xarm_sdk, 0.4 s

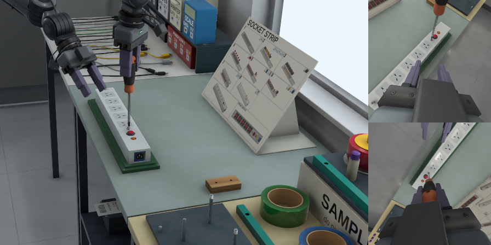R 203 -145 232, 0 8 -100, 89 46 3, 32. L 179 -8 131, 12 -70 -71, -99 -17 0, 46. Base. Camera -618 -1310 786, 59 67 -44, 77 -64 5
right.set_servo_cartesian([202.8, -144.8, 231.9, 178.1, -3.9, 117.8])
right.set_gripper_position(289)
left.set_servo_cartesian([178.7, -8.1, 131.3, -179.7, -45.0, -80.6])
left.set_gripper_position(413)
base.move(0.0, 0.0, 0.0)

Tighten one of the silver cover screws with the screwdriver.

right.set_servo_cartesian([202.2, -145.4, 232.0, 178.1, -3.9, 172.1])
right.set_gripper_position(2)
left.set_servo_cartesian([178.6, -8.3, 131.3, -179.7, -45.0, -80.6])
base.move(0.1, -0.1, 0.0)
